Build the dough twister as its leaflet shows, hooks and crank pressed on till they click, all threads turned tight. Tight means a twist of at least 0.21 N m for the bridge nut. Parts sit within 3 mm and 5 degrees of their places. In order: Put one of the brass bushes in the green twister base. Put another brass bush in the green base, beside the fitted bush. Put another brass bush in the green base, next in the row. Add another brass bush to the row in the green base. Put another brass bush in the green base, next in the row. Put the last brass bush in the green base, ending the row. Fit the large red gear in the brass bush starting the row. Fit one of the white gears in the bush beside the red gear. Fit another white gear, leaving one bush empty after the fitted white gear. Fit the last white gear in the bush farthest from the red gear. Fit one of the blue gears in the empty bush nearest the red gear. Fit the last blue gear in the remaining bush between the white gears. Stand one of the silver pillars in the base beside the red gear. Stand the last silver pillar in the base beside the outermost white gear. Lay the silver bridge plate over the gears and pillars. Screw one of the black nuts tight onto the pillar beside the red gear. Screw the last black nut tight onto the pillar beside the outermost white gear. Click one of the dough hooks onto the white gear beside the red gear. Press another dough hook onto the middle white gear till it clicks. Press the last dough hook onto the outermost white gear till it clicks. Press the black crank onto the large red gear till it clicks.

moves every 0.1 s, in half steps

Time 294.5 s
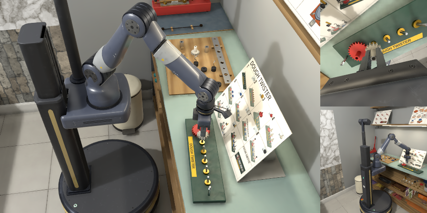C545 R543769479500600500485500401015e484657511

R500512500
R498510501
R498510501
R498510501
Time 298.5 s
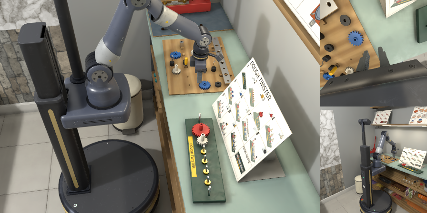C545 R544765559501600499492499400026e481650547

R502506607503496501500
R502504607
R501504606500496500500
R501504606
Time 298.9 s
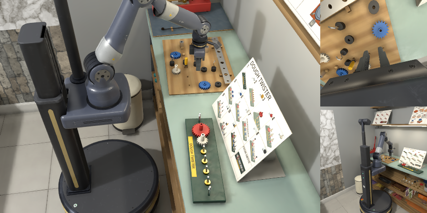C545 R545766583500600499495499400026e483654558

R501506606503498501500
R502504607503496501500
R501504606502496499500
R501504606502496499500
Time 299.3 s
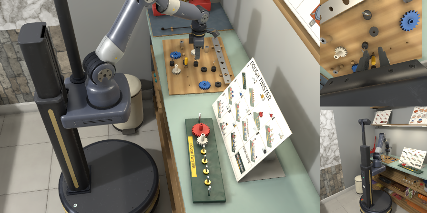C545 R545768606500600499497499400026e486660569

R502504607
R501508606502498499500
R500512604502496499500
R501514585
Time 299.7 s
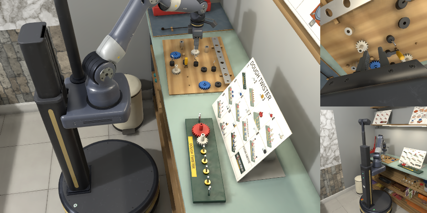C545 R546770630500600500500500400026e488669582

R500520560501498502500
R500516532
R500508512
hold
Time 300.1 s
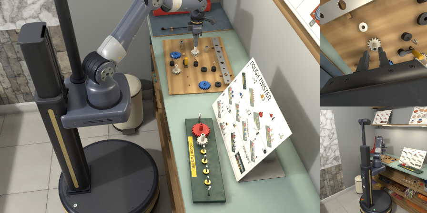C545 R546773639500600500500500400026e490675588

R498498497
hold
hold
hold
R499498494
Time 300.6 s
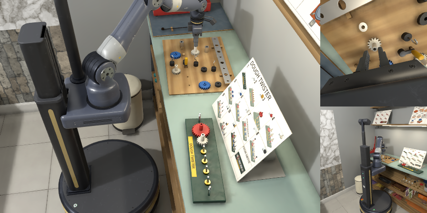C545 R546773639500600500500500400026e490675587

hold
hold
hold
R500510496
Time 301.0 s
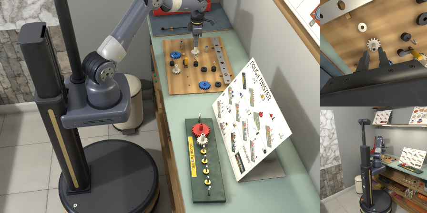C545 R546773638500600500500500400026e490675587

R501522495
R500536496
R499542498
R499536498
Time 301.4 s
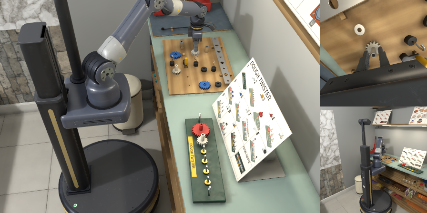C545 R546782638499600500500500400026e492678589

R499524498
R498510497
hold
R499498498
R499498498502500499485
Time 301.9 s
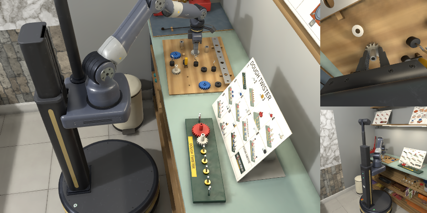C545 R546784638500600500500500400026e493680589

hold
R499498498500500500500
hold
hold
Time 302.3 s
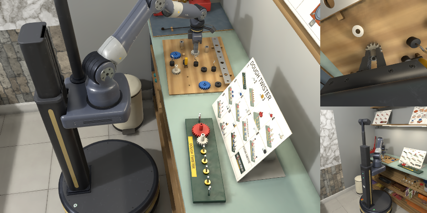C545 R546784638500600500500500400016e493680589

hold
R499474498500500500495
R498446497
R497420488
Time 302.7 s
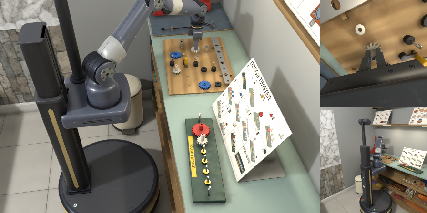C545 R546777637500600500500500400015e491677588

R497410471
R497424442
R496454412
R497478395
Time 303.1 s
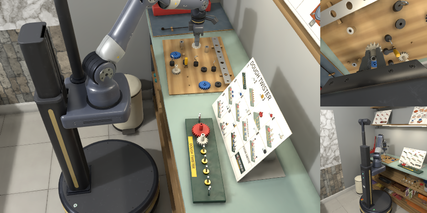C545 R546763623500600501500501400015e487665578

R497494391
R497500391500502500500
R497500391
R498498388
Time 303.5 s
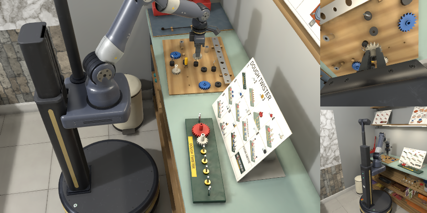C545 R546763600500600501500501400015e484657566

R496498389
R496500389497502499500
R496500389
R497498391
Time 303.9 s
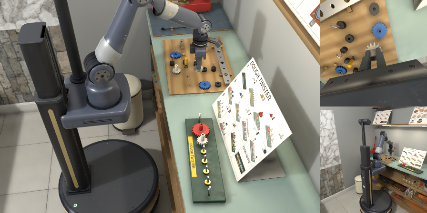C545 R545763576500600500499500400015e482652555

R497498391
R497500391
R498500393500502500500
R497500391
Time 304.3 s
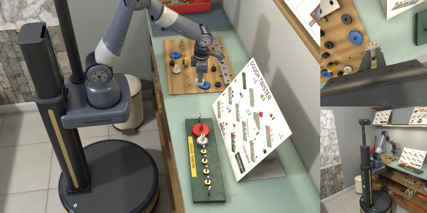C545 R545763552500600501498501400015e480650545

R497500391
R497500391
R498498393
R497498391
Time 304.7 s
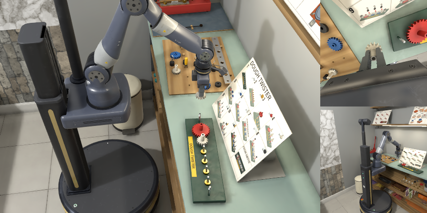C545 R545763531500600501498501400015e480649535

R497500391498502501500
R497500391
R497500391
R497500391
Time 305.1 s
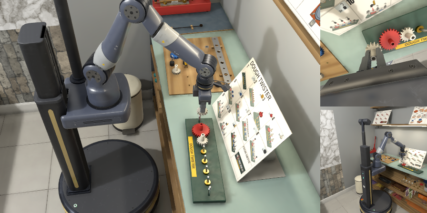C545 R544764505500600501497501400015e481651525

R496500394499502498500
R498498393
R498500393
R497500391
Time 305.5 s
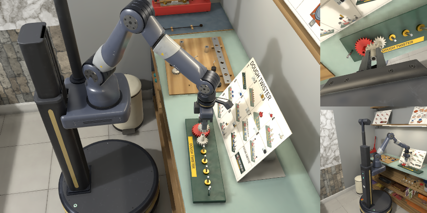C545 R544764481500600501496501400015e482654514

R495500392498502501500
R496504394
R498508400
R497514423
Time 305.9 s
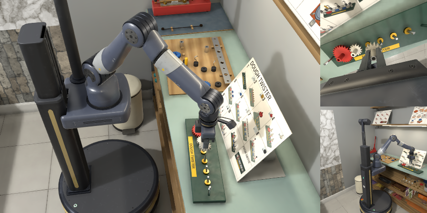C545 R543765461500600501495501400015e485661503

R500518452
R500512479
R499504494
hold
hold
